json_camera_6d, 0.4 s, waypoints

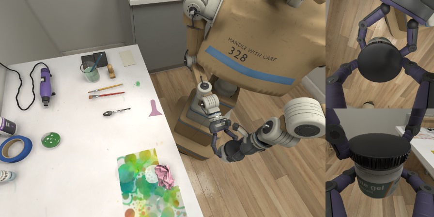R 290 193 668, 29 94 -16, -94 25 -23, 71, tips 0 -46 146, 0 41 146. L 298 170 616, -9 45 89, 68 -62 38, 76, tips 0 47 146, 0 -45 146. Camera 718, 9 -45 -89
{"right": {"position": [0.290, 0.193, 0.668], "rotation": [0.173, -0.214, -0.961, -0.941, 0.252, -0.225], "gripper": 0.071, "thumb": [0.000, -0.046, 0.146], "index": [0.000, 0.041, 0.146]}, "left": {"position": [0.298, 0.170, 0.616], "rotation": [-0.725, -0.642, 0.251, 0.683, -0.622, 0.382], "gripper": 0.076, "thumb": [0.000, 0.047, 0.146], "index": [0.000, -0.045, 0.146]}}

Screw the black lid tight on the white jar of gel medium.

{"right": {"position": [0.290, 0.192, 0.668], "rotation": [0.173, -0.215, -0.961, -0.941, 0.252, -0.225], "gripper": 0.056, "thumb": [0.000, -0.011, 0.138], "index": [0.000, -0.008, 0.129]}, "left": {"position": [0.297, 0.172, 0.618], "rotation": [-0.724, -0.643, 0.252, 0.684, -0.621, 0.382], "gripper": 0.061, "thumb": [0.000, 0.014, 0.139], "index": [0.000, 0.005, 0.130]}}
